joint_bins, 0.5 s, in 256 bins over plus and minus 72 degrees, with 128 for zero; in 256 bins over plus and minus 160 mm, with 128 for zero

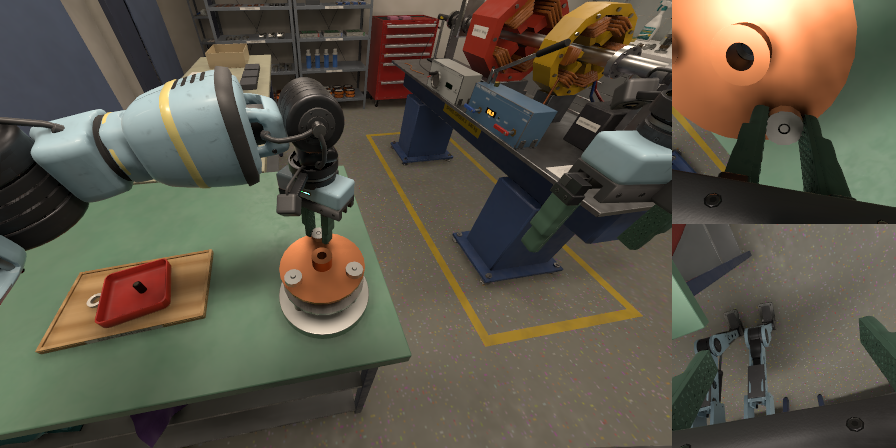R joints 128 64 -73 122 -68 111 -117, 376 -300 231, -1 0 -100, 0 -100 0, 110. L joints 122 15 -89 89 -84 93 -138, 500 19 121, 0 0 -100, 54 84 0, 25. Torso joints 420. Base. Camera 188 -2 451, 71 -2 -70, -3 -100 0

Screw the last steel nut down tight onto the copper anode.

128 128 128 128 128 128 128 255 129 128 127 128 129 127 102 81 128 128 128 128
